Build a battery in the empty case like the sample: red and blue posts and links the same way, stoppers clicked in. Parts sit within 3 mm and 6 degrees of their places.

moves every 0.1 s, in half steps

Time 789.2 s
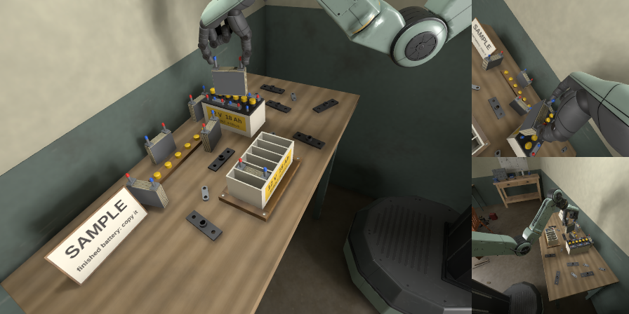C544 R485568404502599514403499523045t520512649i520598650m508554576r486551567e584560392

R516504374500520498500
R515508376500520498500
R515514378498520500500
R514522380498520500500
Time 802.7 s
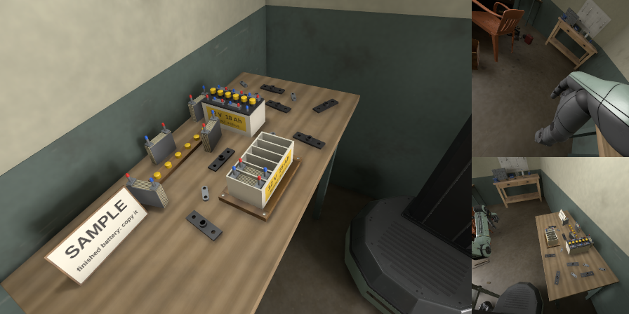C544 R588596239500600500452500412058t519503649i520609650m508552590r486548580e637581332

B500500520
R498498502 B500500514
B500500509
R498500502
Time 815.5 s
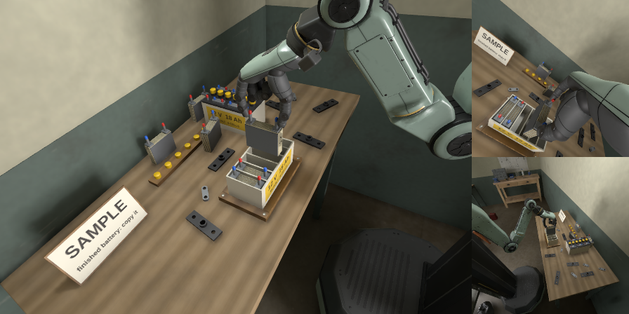C544 R503585369499600500415500552045t519513649i520599650m508554576r486551567e593587350

R502516500
R500502500
hold
hold
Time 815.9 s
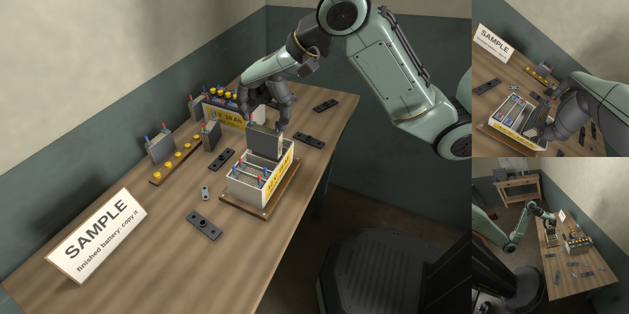C544 R503587369500600500415500552045t519513649i520599650m508554576r486551567e595587350

hold
R502498500
R502502500500498500500
R500504500500496502500
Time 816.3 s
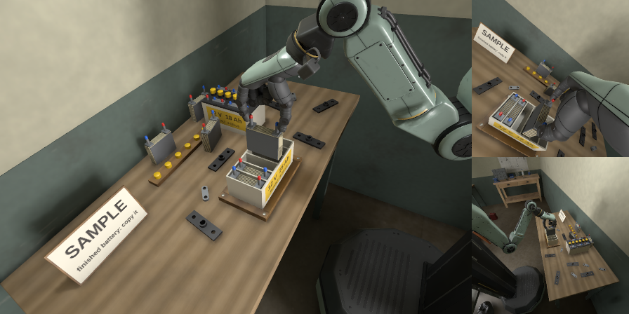C544 R504588369500600500414500552045t519513649i520599650m508554576r486551567e596587350

R500504498
R502504498
R502506498
R500508500
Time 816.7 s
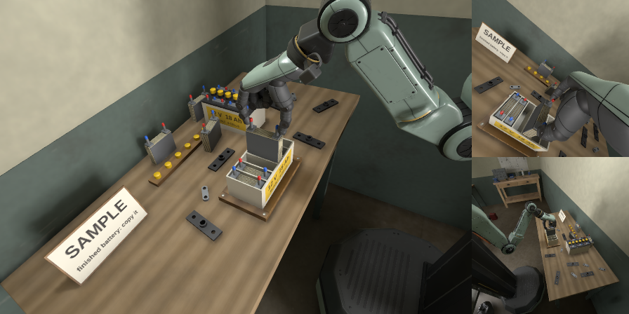C544 R504589368499600500414499551045t519513649i520599650m508554576r486551567e598588349

R500508500
R500506500
R500506500
R502506500
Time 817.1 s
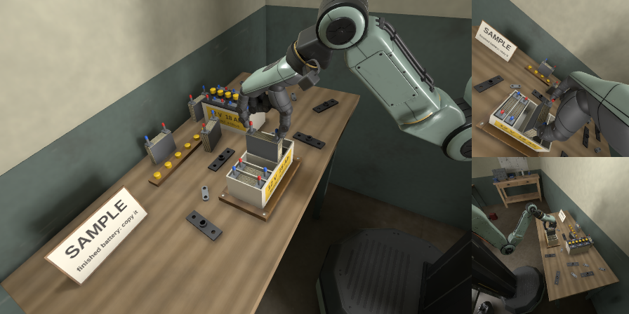C544 R503592368499600500414500551045t519513649i520599650m508554576r486551567e599588349

R502508500
R502508500
R500508500
R500506500
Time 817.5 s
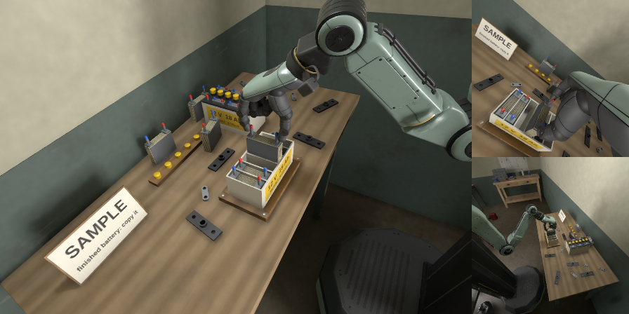C544 R503595368499600499414500551045t519513649i520599650m508554576r486551567e601588349

R500506500
R500506500
R502506500
R502508498
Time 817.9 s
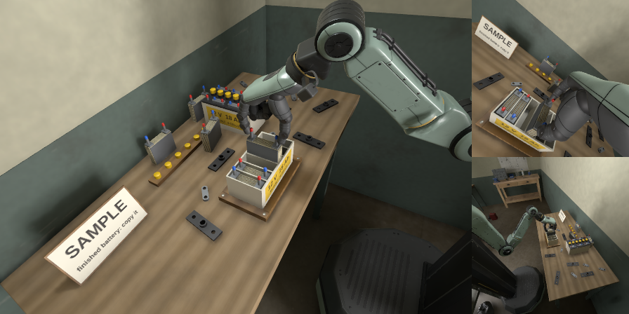C544 R504597368499600499414500551045t519513649i520599650m508554576r486551567e603588349

R502508498
R500508500
R500506500
R500506500
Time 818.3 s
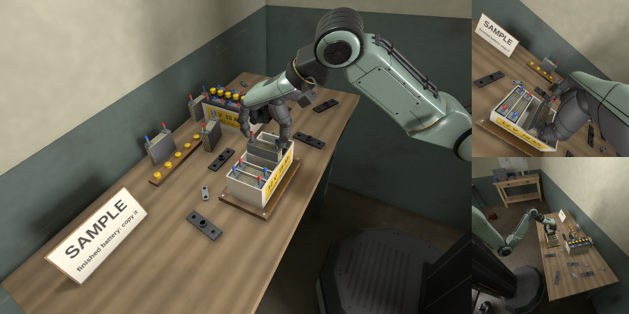C544 R504600368499600499414500551045t519513649i520599650m508554576r486551567e604589349

R500506500
R502506500
R502508500
R500508500
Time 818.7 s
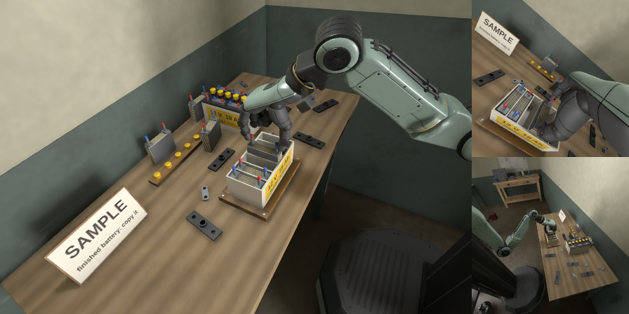C544 R504602368499600499414500551045t519513649i520599650m508554576r486551567e606589348

R500508500
R502506500
R502506500
R500506500
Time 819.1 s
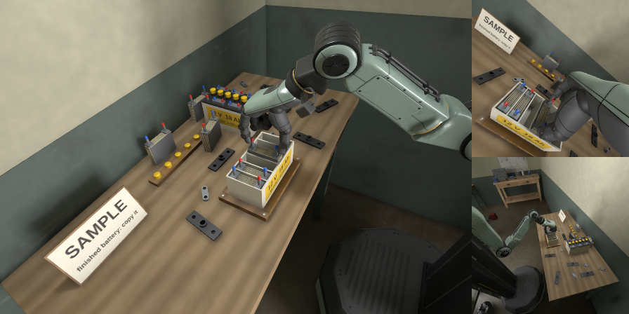C544 R504605368499600499414500551045t519513649i520599650m508554576r486551567e607589348

R500508500
R500508500
R502506498
R502506498
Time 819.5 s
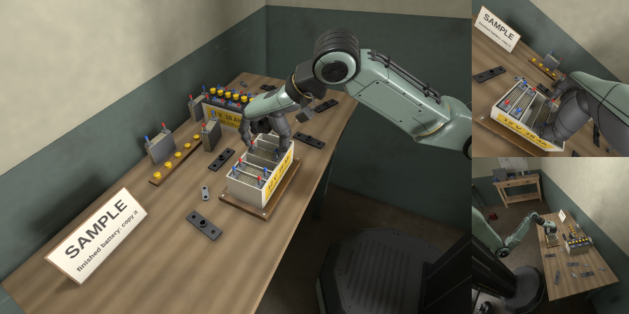C544 R504607368499600499414500551045t519513649i520599650m508554576r486551567e609589348

R500508500
R500508500
R500506500
R502502500
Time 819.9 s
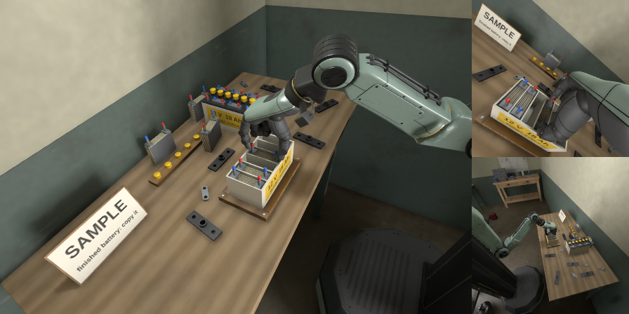C544 R503609368499600500414499551045t519513649i520599650m508554576r486551567e610589348

R502502500
hold
hold
R500496500
hold
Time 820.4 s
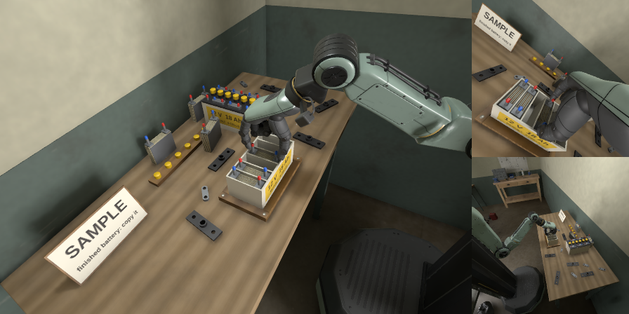C544 R504609368499600499414500551045t519513649i520599650m508554576r486551567e610589348

hold
hold
R500496500
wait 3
R502498500t501520498i502479498
R502504500498500502500t500508500i501491500
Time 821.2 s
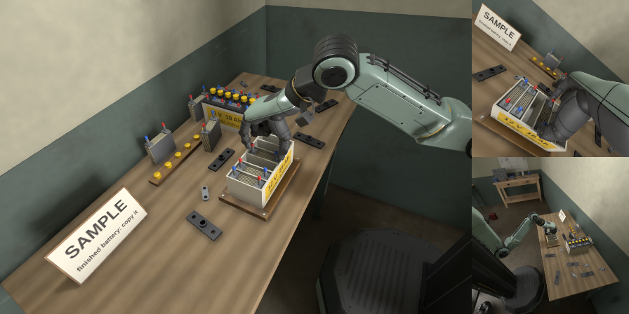C544 R504609368499600499414499551045t519513649i520600650m508554576r486551567e610589348

Rt500499500i500501500
hold
Rt500499500
Ri500499500
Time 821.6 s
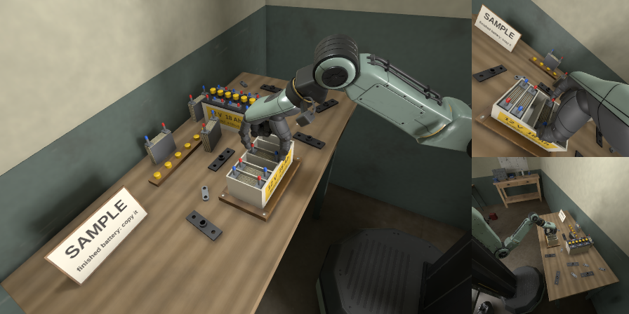C544 R504610368498600498414499551048t519511649i520602650m508554576r486551567e610589348

Rt500498500i500501500
Rt500494500i500506500m500499503r500499502
Rt500492500i500509500m500498508r500499506
Rt500494500i500506500m500498509r500498509
R498496500t500498500i500501500m500500508r500498508
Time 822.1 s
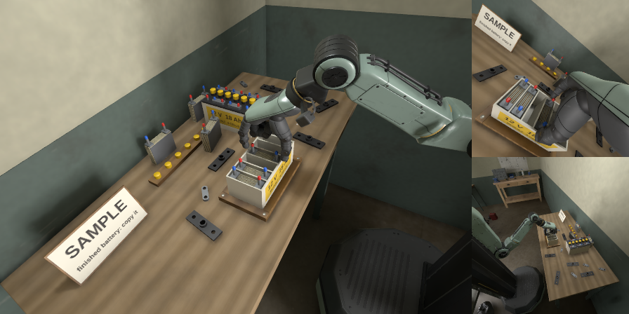C544 R504610368498600498414499551058t519503649i519610650m508552583r486550573e610589348

R498480502500498500500m500500505r500499506
R494462509502494498500m500500504
R479452532505482497500r500500502
R458452558509466496500
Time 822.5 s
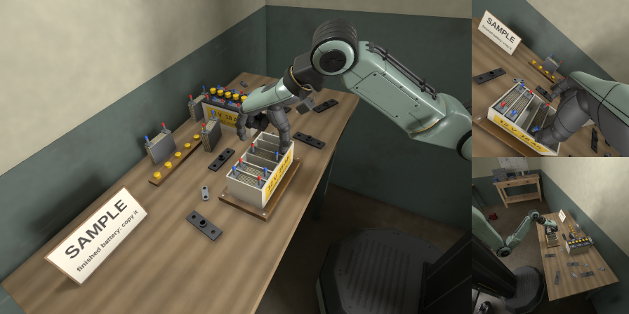C544 R502603371499600500411499545058t519503649i519609650m508552589r486548579e604588349

R443460580513454495500
R437468592515448495500
R433476600517444498500
R432482604516442500500
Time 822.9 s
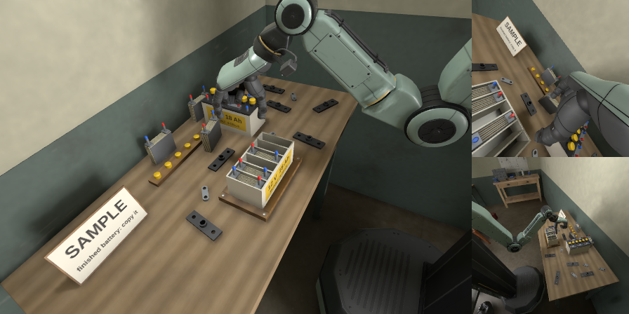C544 R488595391501599511400500508058t519503649i519609650m508552589r486548579e585584359

R432488604518442502500
R432494602518442504500
R438500597517444506500
R440502593517448508500
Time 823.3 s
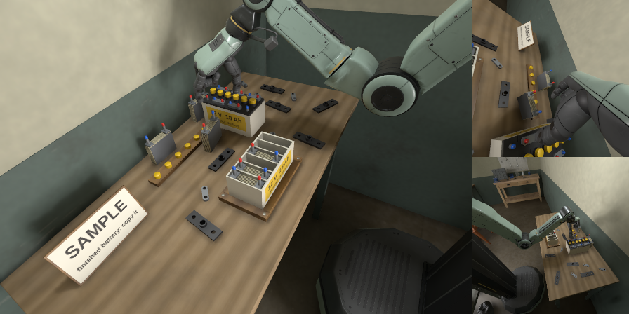C544 R473594414492597522406500465058t519503649i519609650m508552589r486548579e569575375

R446506584515454507500
R455510574511458506500
R459512567508460508500
R462516559508466508500
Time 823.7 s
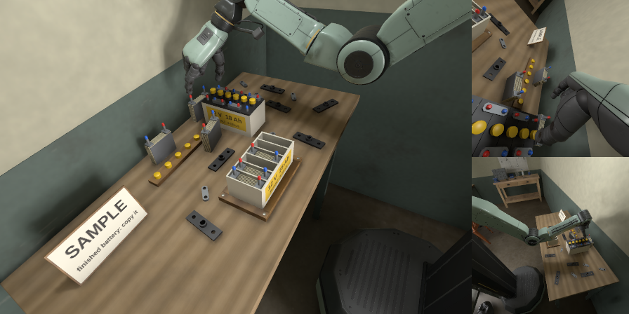C544 R462595432479594525423500436058t519503649i519609650m508552589r486548579e559563390

R468520550507472508500
R472522543507476506500
R475524540507478506500
R482528527503484505500
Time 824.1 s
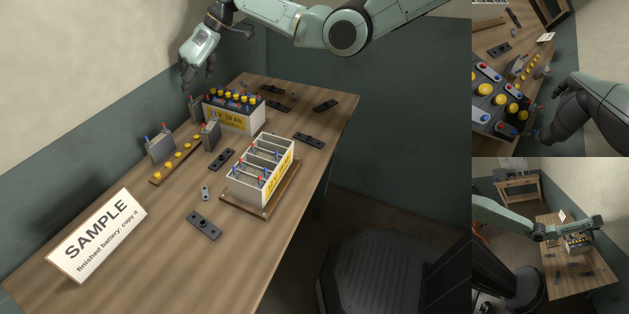C544 R455600442470592525438501422058t519503649i519609650m508552589r486548579e553552399

R488526516502490502500
R496516507
hold
R500500498
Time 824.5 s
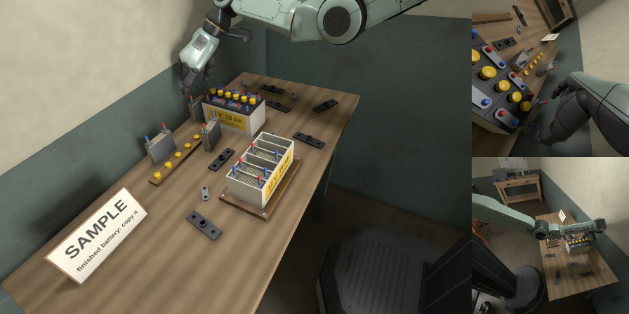C544 R454603444468592524441500419058t519503649i519609650m508552589r486548579e551548402

hold
hold
R500502500
R500508500
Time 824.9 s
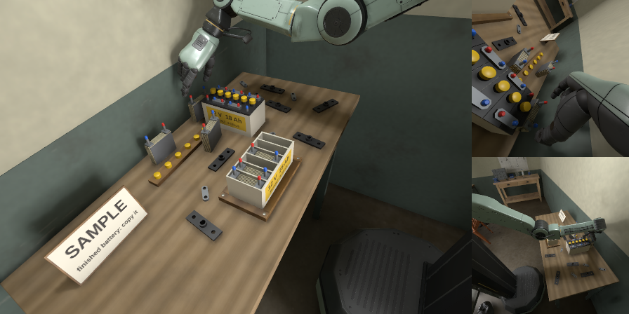C544 R454603444468592524441500419058t519503649i519609650m508552589r486548579e551548401

R500516500
R498522500
R498526502
R500522502500500502500
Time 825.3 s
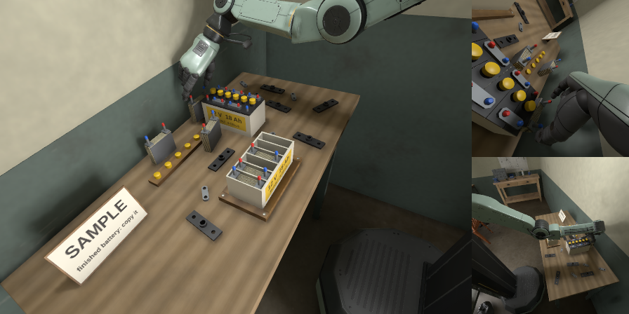C544 R453608444468592524441500419058t519503649i519609650m508552589r486548579e551547402

R502516500
hold
hold
hold
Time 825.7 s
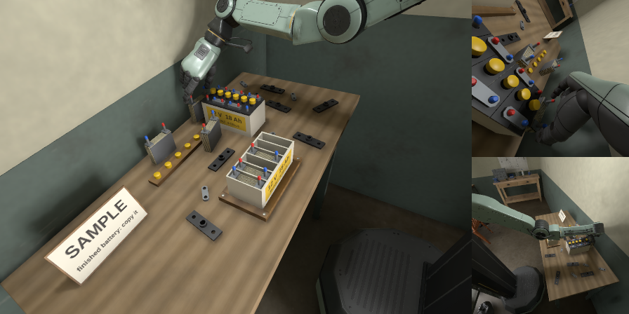C544 R454610445467591524441500419058t519503649i519609650m508552589r486548579e551547402

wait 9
R500500498
hold
hold
hold
hold
hold
hold
Rt500502500i500498500
Rt500506500i500494500
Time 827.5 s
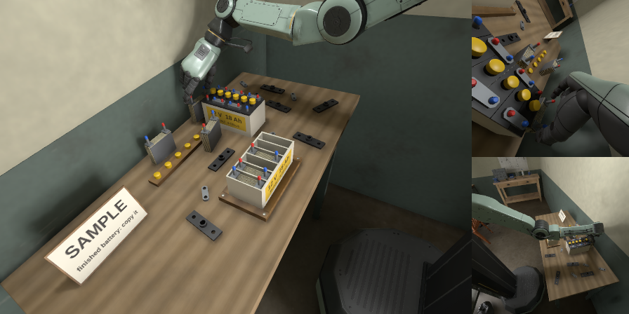C544 R454610444467591524441500419056t519504649i520608650m508552589r486548579e551548402

Rt500509500i500491500
Rt500511500i500490500
Rt500499500i500501500
Rt500504500i500498500m500500499r500500499
R500500498t501513499i501489499m500500496r500500497
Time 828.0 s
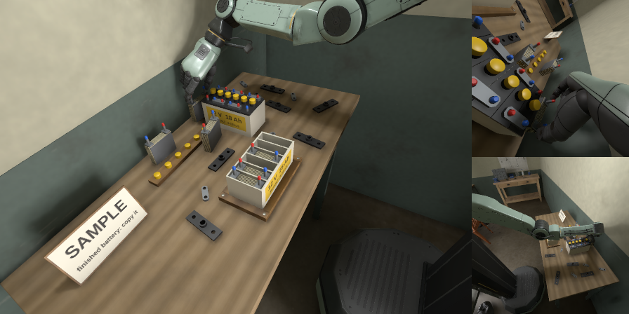C544 R454610445467591524441500419049t519509649i519601650m508552589r486548579e551548402

Rt501523498i502479498r500500496
Rm500500496
Rt501526497i502476497m500500496r500500497
Rt502526497m500500496r500500497
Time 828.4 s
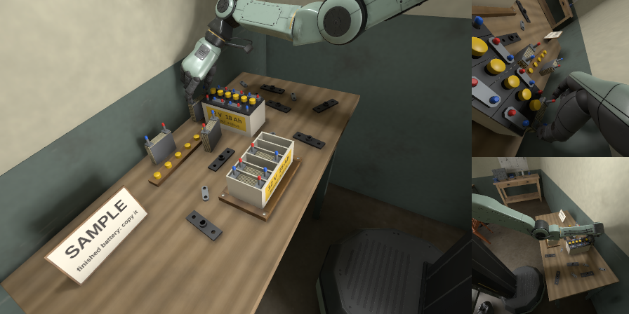C544 R454610445467591524441500419045t519511649i519598650m508552584r486548575e551548402

Rm500500496r500500497
Rm500500496r500501497
hold
Rm500501497r500501497
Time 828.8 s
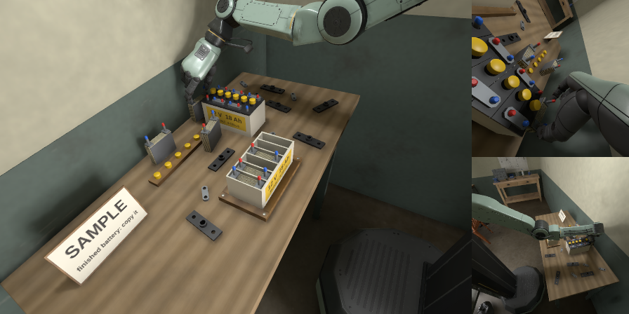C544 R454610444467591524441500419045t519511649i519598650m508552578r486549571e551548402

hold
Rm500501498r500501497
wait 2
R500498500t501526497r500501499
R500496500
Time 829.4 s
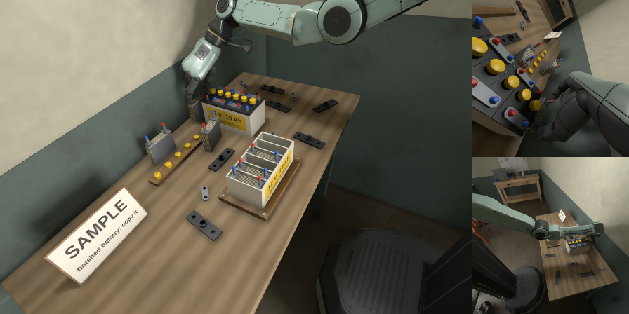C544 R454610444467591524441500419045t519511649i519598650m508554576r486551567e551548402

R500492500
R500488500
R500478500
R500466500
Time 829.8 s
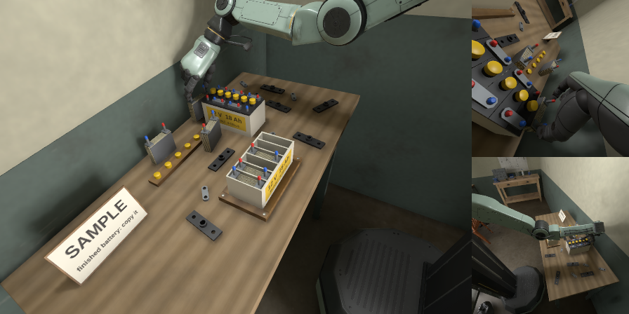C544 R454608444467591524441500419045t520512649i519598650m508554576r486551567e551548402

R500444498
R502420498
R503402497
R506400493500504500500
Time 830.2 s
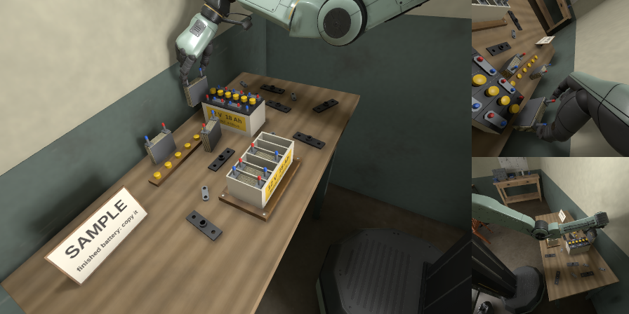C544 R454591444467591524441500419045t520512649i519598650m508554576r486551567e551548401

R512416482500510500500
R519436469500516500500
R525452460500520498500
R531464454498526498500
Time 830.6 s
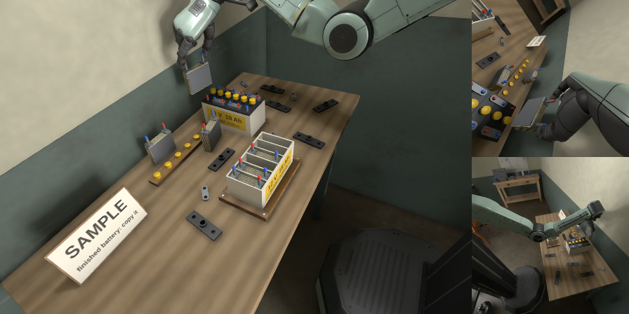C544 R458578437471591529430500428045t520512649i519598650m508554576r486551567e554555397

R536474449498530500500
R538480447500532500500
R542484442500534500500
R549490435498540500500
